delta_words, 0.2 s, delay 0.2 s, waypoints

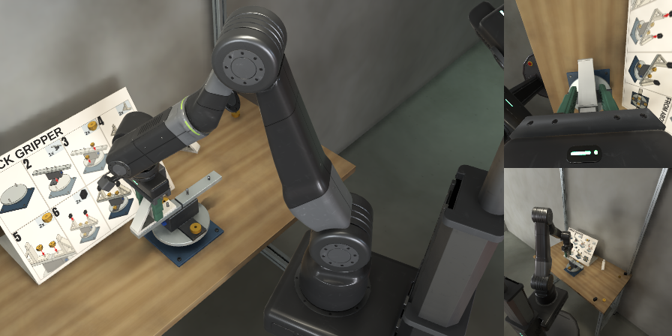R -225 977 839, 0 100 0, -71 0 70, 42. Base. Camera 1131, 0 71 70, 100 0 0

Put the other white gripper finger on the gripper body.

R up 50 away 2 tipaway 0 B500500500
